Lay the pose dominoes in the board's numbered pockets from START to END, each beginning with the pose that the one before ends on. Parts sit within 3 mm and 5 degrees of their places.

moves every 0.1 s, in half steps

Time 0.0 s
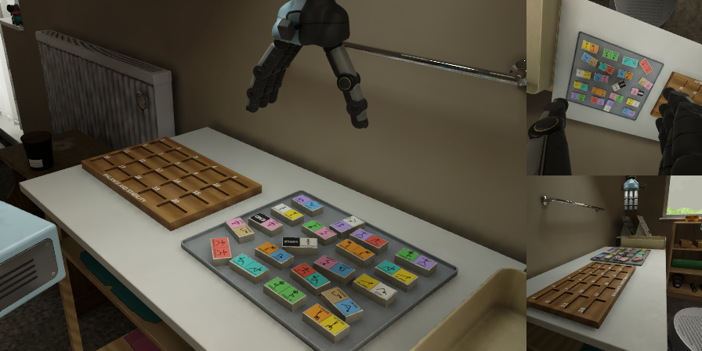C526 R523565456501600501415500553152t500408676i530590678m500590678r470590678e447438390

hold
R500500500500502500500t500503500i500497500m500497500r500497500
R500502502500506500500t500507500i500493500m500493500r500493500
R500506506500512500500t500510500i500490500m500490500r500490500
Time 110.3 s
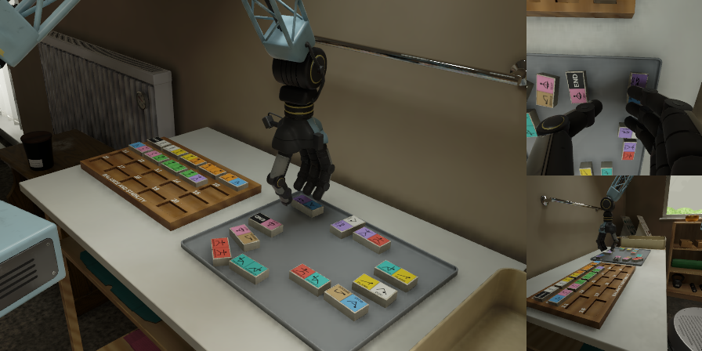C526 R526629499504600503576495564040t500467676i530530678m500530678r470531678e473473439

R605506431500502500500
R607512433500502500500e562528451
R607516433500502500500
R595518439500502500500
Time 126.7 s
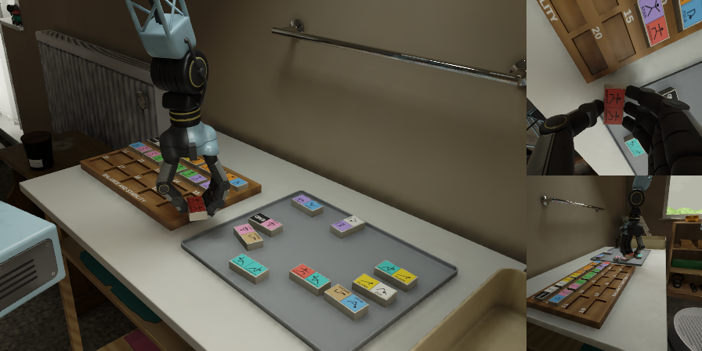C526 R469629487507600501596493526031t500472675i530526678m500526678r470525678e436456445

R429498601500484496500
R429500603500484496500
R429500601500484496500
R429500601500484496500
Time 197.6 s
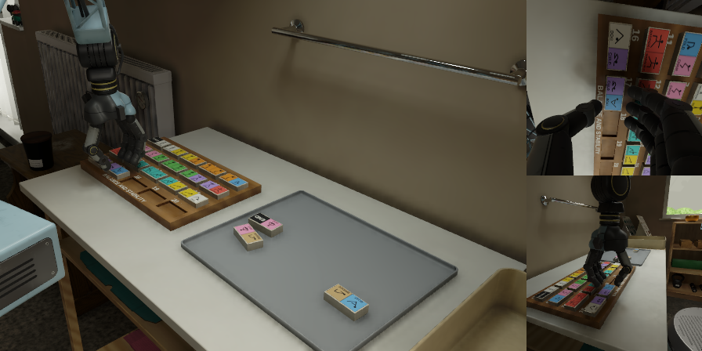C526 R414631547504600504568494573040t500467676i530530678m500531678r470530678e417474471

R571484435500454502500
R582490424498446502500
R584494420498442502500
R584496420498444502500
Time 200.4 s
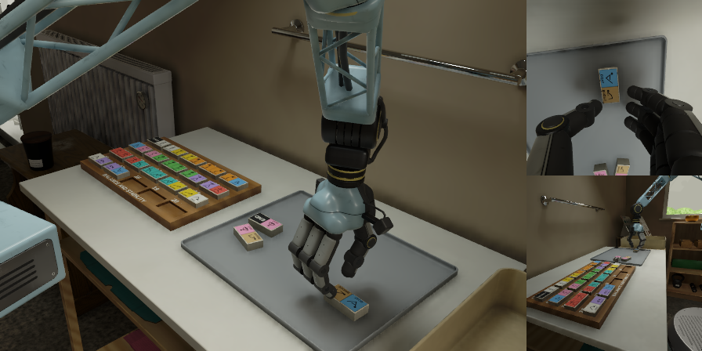C526 R537634431498600498416497445040t500467676i530530678m500531678r470530678e504485356

R538516466500474498500
R519510485500486498500
R508504494
hold
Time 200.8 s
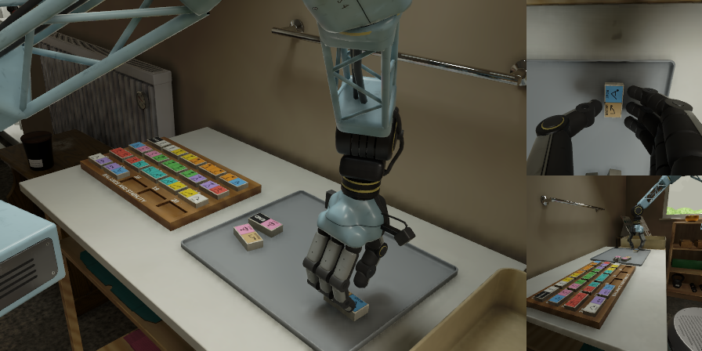C526 R541636427499600498422498438040t500467676i530530678m500531678r470530678e506489351

R500500500500500500500
hold
hold
R498510502
R496520504
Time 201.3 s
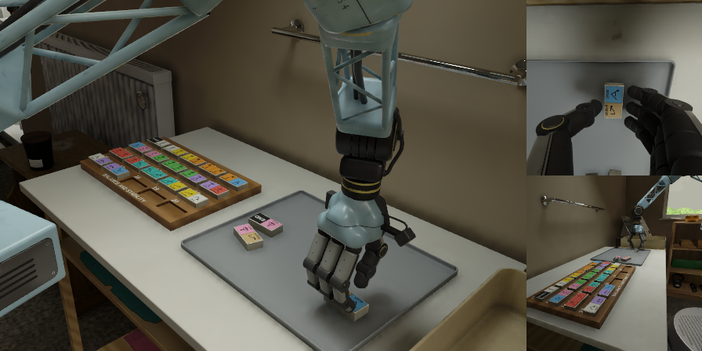C526 R541636428498600498422498438040t500467676i530530678m500531678r470530678e506489351

R498524504
R500522500
R500516500
hold
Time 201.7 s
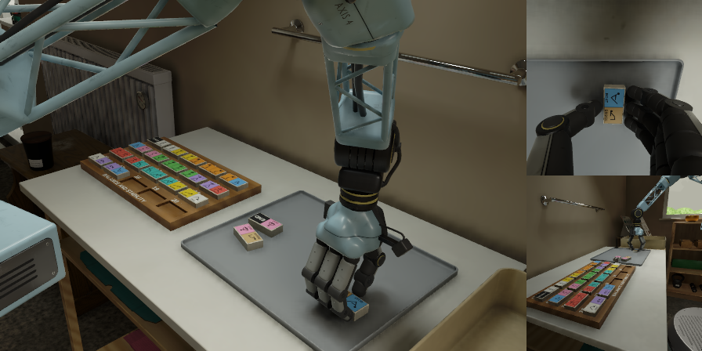C526 R541641428498600498422498438040t500467676i530530678m500531678r470530678e508492353

R498502502
hold
R500500500
hold
Rt500501500i500498500m500497500r500498500
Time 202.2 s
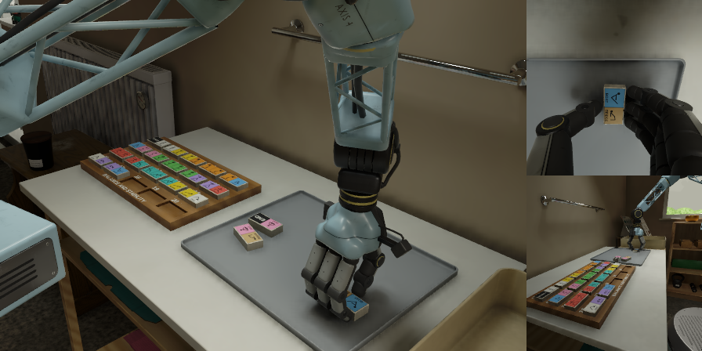C526 R540641428498600498422498438040t500467676i530530678m500531678r470530678e508492353

Rt500504500i500495500m500494500r500495500
R500498500i500495500
Rt500504500r500496500
Rm500498499r500499499
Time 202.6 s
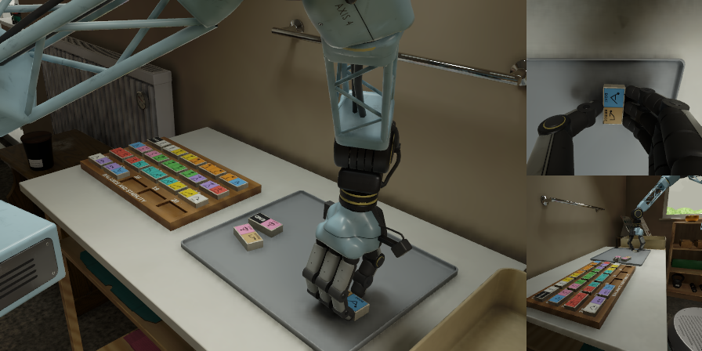C526 R540641428498600498422498438034t500469676i530526678m500526679r470526678e508492353

Rt500510497i500495498m500494498r500496498
Rt500516494i500492497m500491497r500492497
Rt500518494i500491497m500490497r500491498
R500496500t500518494i500491498m500490497r500491498
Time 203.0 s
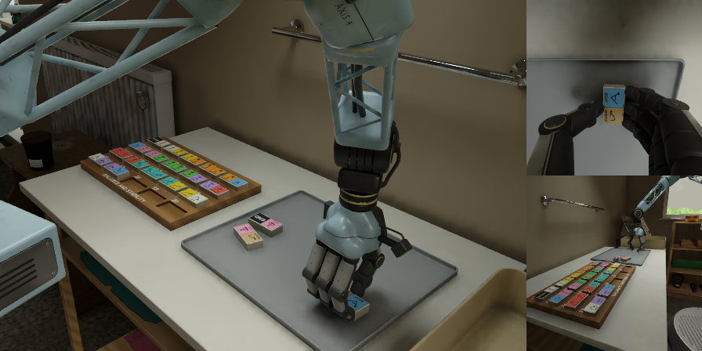C526 R540641428498600498422498438031t500471675i530525678m500525678r470526677e508492353

R498482500m500489497
R498466500
R494458506500504500500
R485460513500512500500e484474503
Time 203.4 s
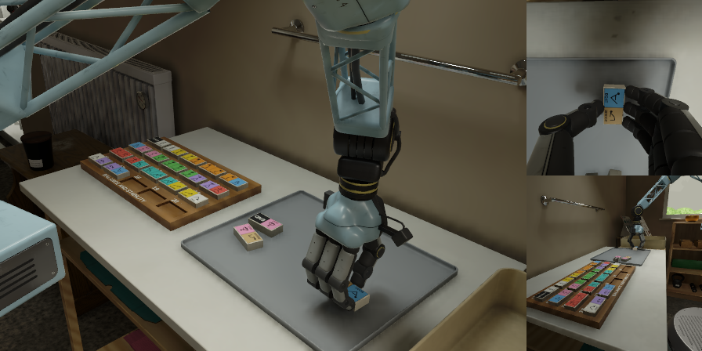C526 R540635429499600498421498439031t500471675i530525678m500525678r470525678e505488352

R464466532498528502500e485470523
R441472551500544504500e486468545
R424480572500556504500t500516495m500490497e485462567
R414488580500564504500e482462579
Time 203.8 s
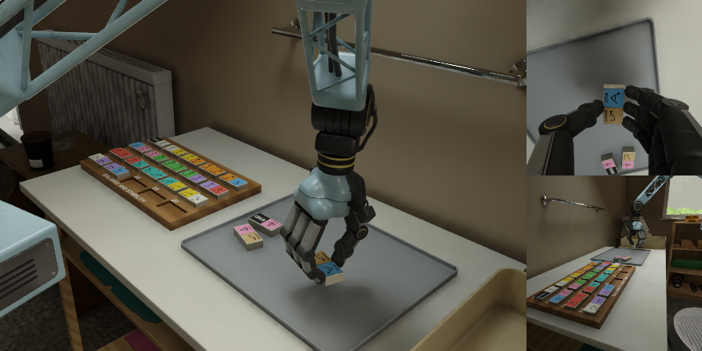C526 R529629439496600499406496465031t500471675i530525678m500525678r470525678e502480361

R410496584500568504500e482466587
R408498582500570504500e478468587
R408498582502570504500
R410500582504570504500
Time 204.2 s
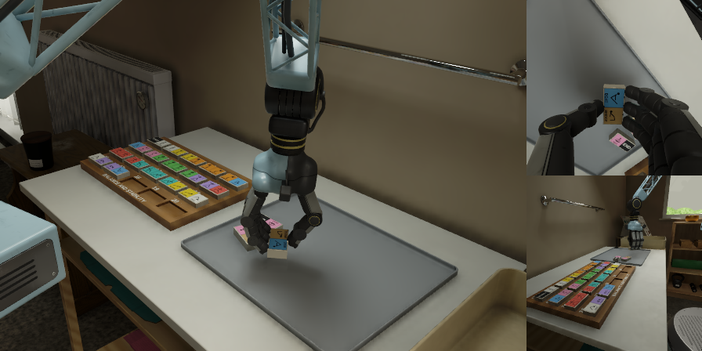C526 R509629457494600502401494515031t500471675i530525678m500525678r470525678e497473380

R414500578504566502500
R418500574502562502500
R423498568502558502500
R429500565504554502500
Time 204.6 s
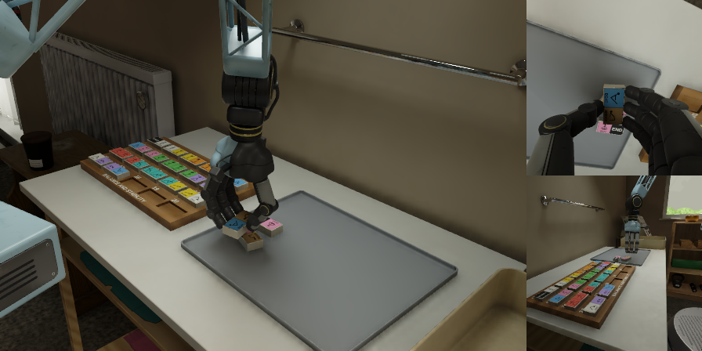C526 R491629473495600507419492559031t500471675i530525678m500525678r470525678e487466401

R433500561504552502500
R437498555504548502500
R441498551502544500500e455486562
R446498549502542500500
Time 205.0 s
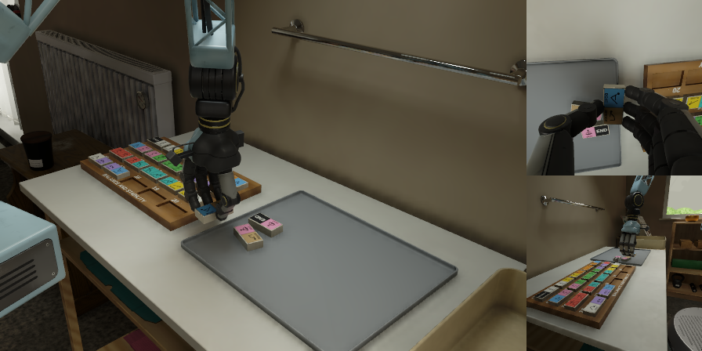C526 R478628486497599511446490583031t500471675i530525678m500525678r470525678e476462417

R443500551504542500500e451490560
R441500553504542498500e451494556
R441500553502544498500e453498554
R441500553502544500500e453500552
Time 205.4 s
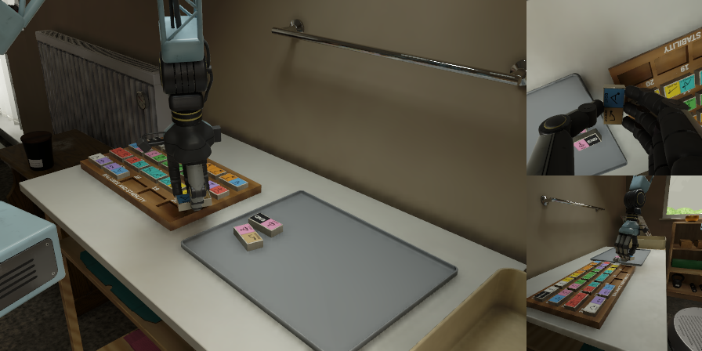C526 R465629497501599513475488596031t500471675i530525678m500525678r470525678e465461429

R441500553502544498500e451500552
R441498553502546498500e454502550
R439500553504546498500e458506548
R439502555504544498500e456508550
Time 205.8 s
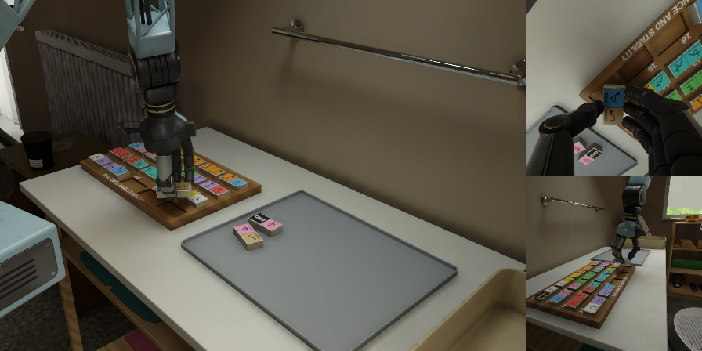C526 R454629508506599513504486599031t500471675i530525678m500525678r470525678e456461440

R439502555502544498500e443508553
R439504555502546498500e431508557
R439506555502546496500e425510558
R437506557502548496500
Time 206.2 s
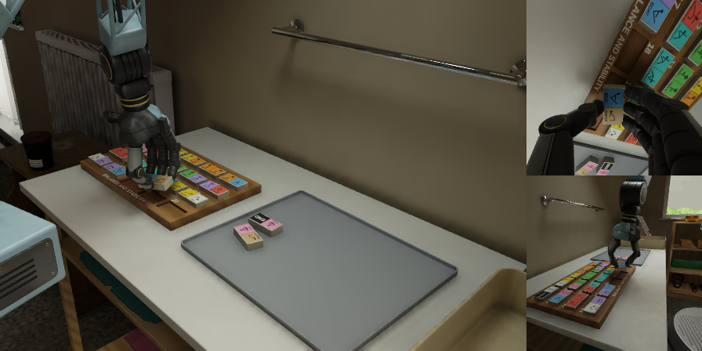C526 R440630521512599512540484590031t500471675i530525678m500525678r470525678e442464452

R437506557502548498500
R437506557502546498500
R450508546502538496500
R464506530502524496500
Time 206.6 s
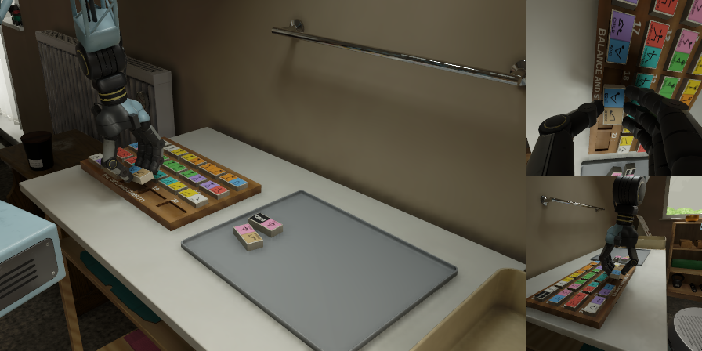C526 R427631533517598508567483572031t500471675i530525678m500525678r470525678e428468463

R481504515502512498500
R496500508502506500500
hold
R500500500
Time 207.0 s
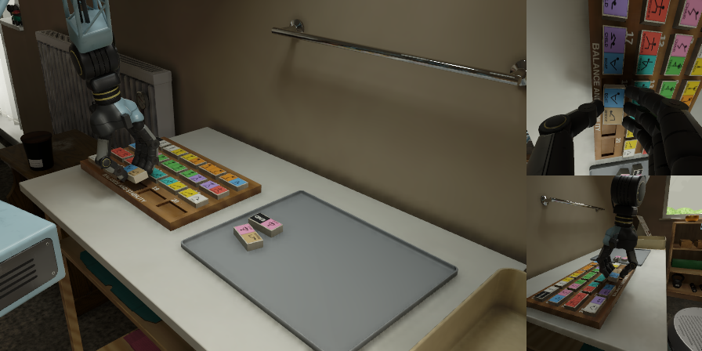C526 R425632535518598508571482568031t500471675i530525678m500525678r470525678e425469465

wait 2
R500502500
R500506500
R498510500
R498512500498500500500
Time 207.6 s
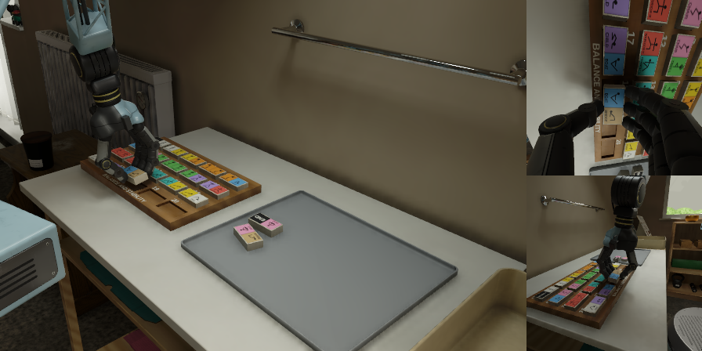C526 R424633535518598508571482568031t500471675i530525678m500525678r470525678e425470465

R500512500
R500512500
R500510500
R498508500
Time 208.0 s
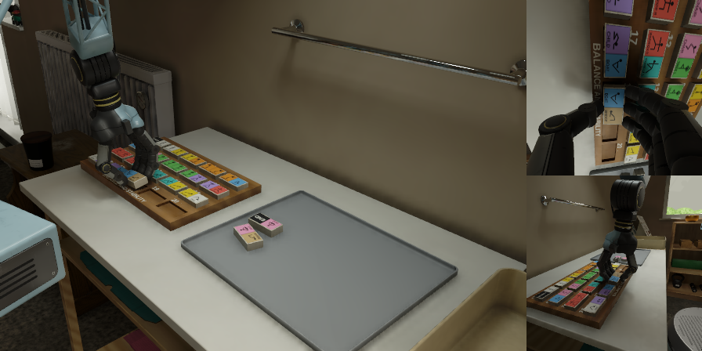C526 R424636535518598507571482568031t500471675i530525678m500525678r470525678e425472467

R496504502
R494502502500500504500
R498504502497500512500
R506506502495500518500e574520492
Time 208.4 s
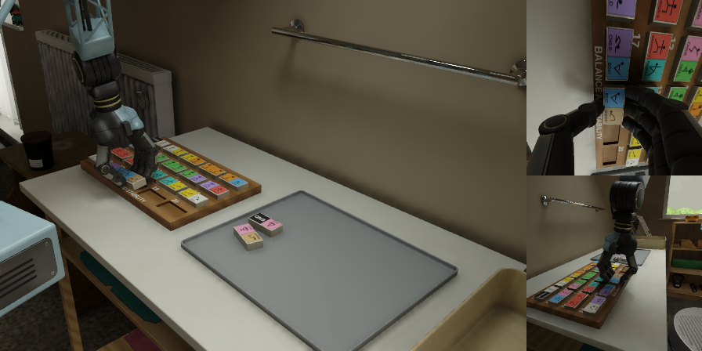C526 R423637535515599506572485568031t500471675i530525678m500525678r470525678e428473467

R508506500495500520500
R506504500497500516500
hold
R500502500500500504500
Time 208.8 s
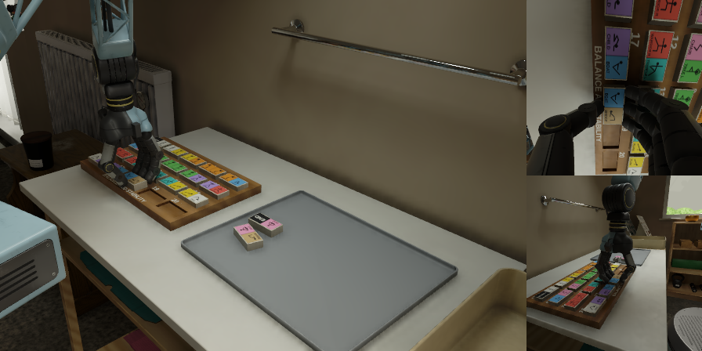C526 R424637536504600504573494568031t500471675i530525678m500525678r470525678e440476465

hold
hold
Rt500509497i500494498m500494498r500495499
R500500500t500502500i500499500m500499500r500499500
Rt500499500i500501500m500501500r500501500
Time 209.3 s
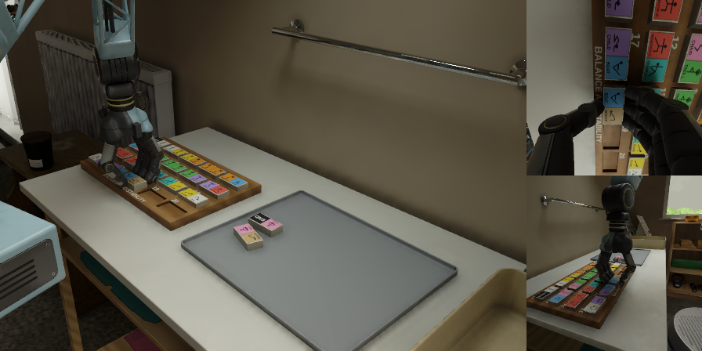C526 R424638536503600504573495568032t500470675i530526678m500526678r470526678e441477465

hold
R500500500t500499500i500501500m500501500r500501500
Rt500499500i500501500
Rt500498500i500502500m500502500r500502500
Rt500497500
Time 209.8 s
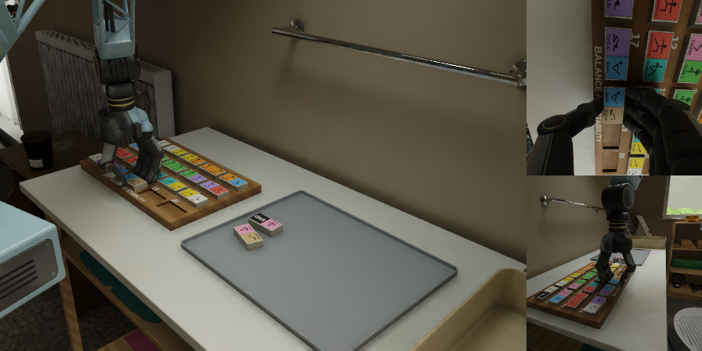C526 R424637536503600504573495568036t500469675i530528678m500528678r470528678e441477465

hold
hold
R500496500
R500484498
R500474498500498500500i500502500m500502500r500501500
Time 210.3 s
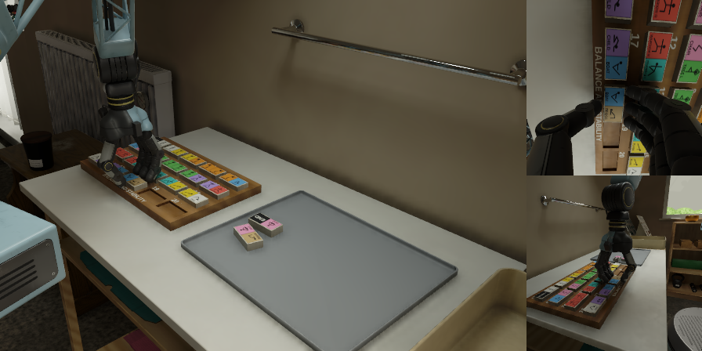C526 R424636536503600504573495568039t500467675i530529678m500529678r470529678e441476465

R504472494500494500500t500501501
R515474489500484500500r500501500
R533480476500464500500
R550484462500446500500e566490457
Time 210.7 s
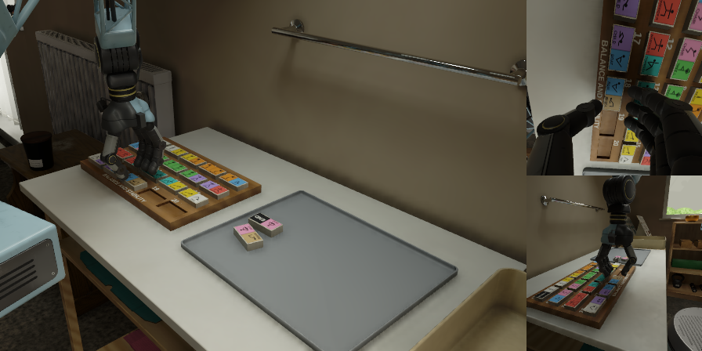C526 R428631533503600504563495578040t500467676i530531678m500531679r470530678e445472459

R562488453500434502500e583496448
R569492449498426502500e589502442
R571498447498422502500t500499500
R571500447498422502500
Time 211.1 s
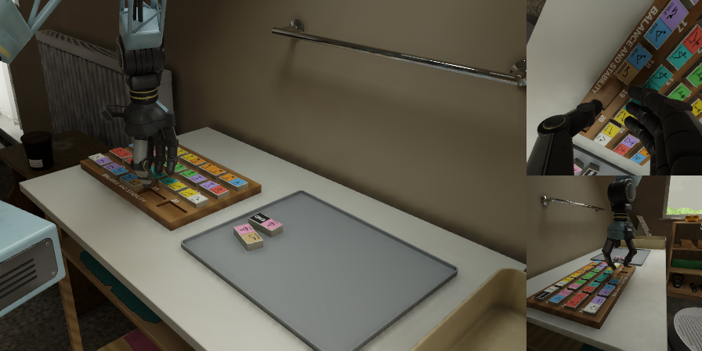C526 R442629522501600505514495599040t500468676i530531678m500531679r470530678e463472447

R571500447500422502500
R569500447500424500500e581518432
R567500447498426500500
R567500449498426500500
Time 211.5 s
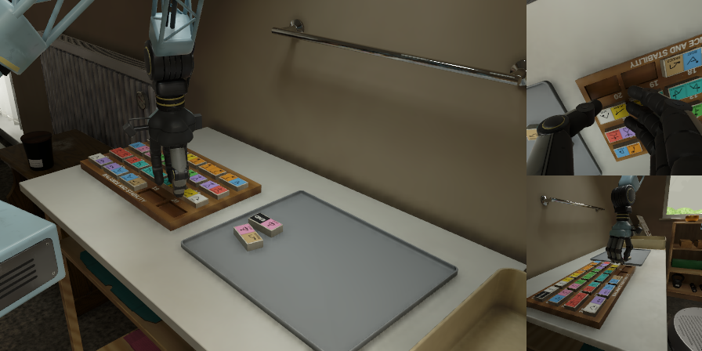C526 R456629511498600504459496591041t500467676i530531678m500531679r470530678e480475433

R566500451498426500500
R566500451500426500500e562526429
R565500449500426500500e560528427
R565502449500426500500e556528427
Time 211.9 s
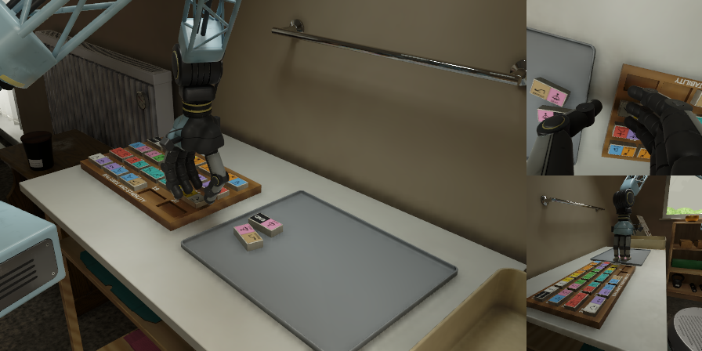C526 R471629500497600502417496555041t500467676i530531678m500531679r470530678e493480417

R564502451500426500500e549528430
R566504451498426500500e545530430
R567508449500426498500e541532432
R564512451500428498500e537532434
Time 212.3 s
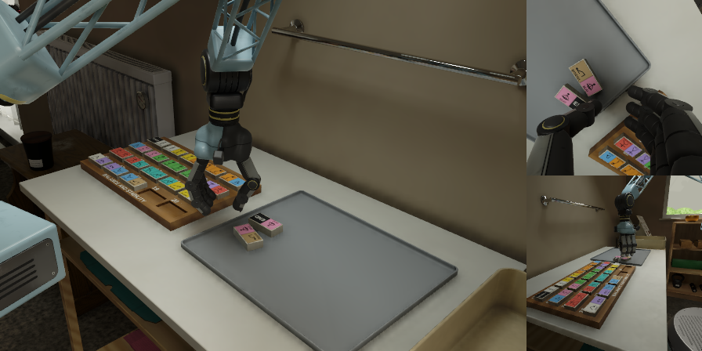C526 R485630489497600500400497503041t500467676i530531678m500531679r470530678e503487401

R558512455500434500500
R550510462500444500500
R535508474500460500500
R521508485500476498500
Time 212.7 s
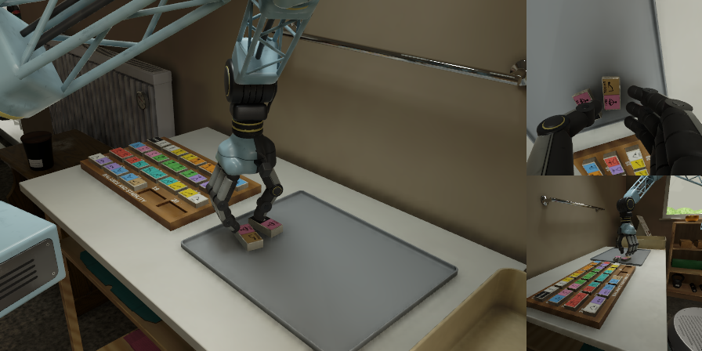C526 R496632480497600499407497463041t500467676i530531678m500531679r470530678e509492390

R508506494500488498500
R502502496
R502500498
hold
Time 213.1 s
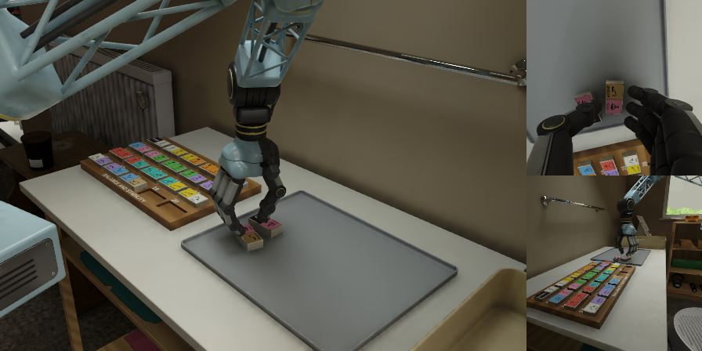C526 R497633479498600499409498458041t500467676i530531678m500531679r470530678e509493390

hold
hold
R498504500
R498510500500498500500
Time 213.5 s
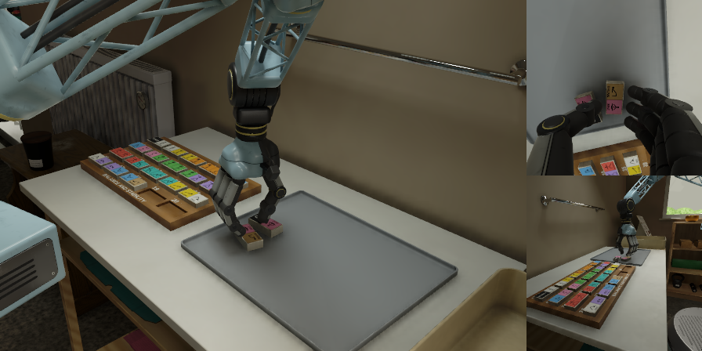C526 R497634479498600499409498458041t500467676i530531678m500531679r470530678e509493390

R496518498
R496524498e510520504
R498526500e510522506
R500526500
